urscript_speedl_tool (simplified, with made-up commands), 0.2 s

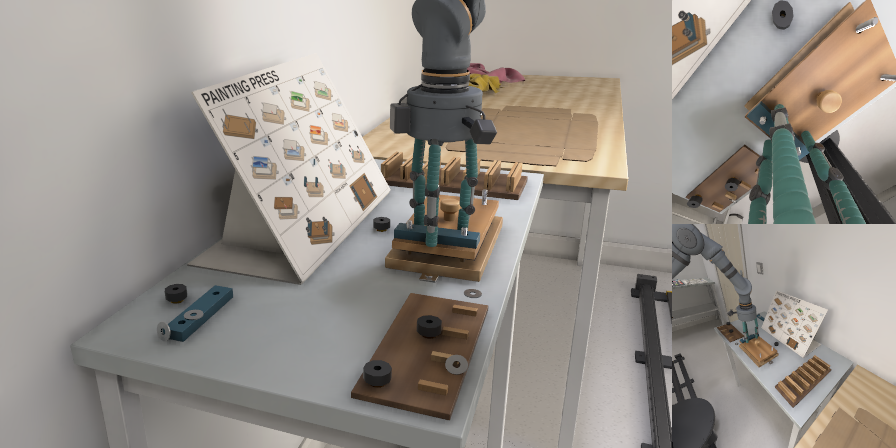R 140 353 855, -1 100 -1, 37 1 93, 59. Base. Camera 416, -1 37 93, 100 2 0

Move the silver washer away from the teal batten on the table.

speedl(in_tool([0.000, 0.000, 0.000, 0.00, 0.00, 0.00]), a=5)
rq_move(116)
set_base([0.000, 0.000, 0.00])
